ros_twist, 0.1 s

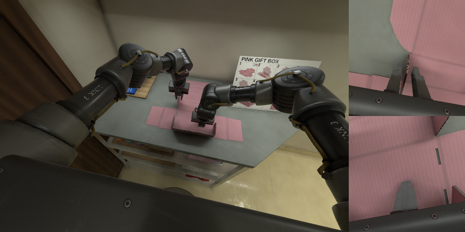R 548 -52 17, 31 0 -95, 0 -100 0, 0. L 682 98 60, 15 0 -99, 0 -100 0, 20. Base. Head 11 54. Camera 116 14 652, 57 12 -81, 20 -98 0

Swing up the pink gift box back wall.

right_twist: {linear: {x: 0.000, y: 0.000, z: 0.000}, angular: {x: 0.00, y: 0.00, z: 0.00}}
right_gripper: {position: 0.000}
left_twist: {linear: {x: -0.003, y: 0.002, z: -0.002}, angular: {x: 0.00, y: 0.00, z: 0.00}}
left_gripper: {position: 0.020}
cmd_vel: {linear: {x: 0.000, y: 0.000}, angular: {z: 0.00}}
head: {pan: 0.00, tilt: 0.00}
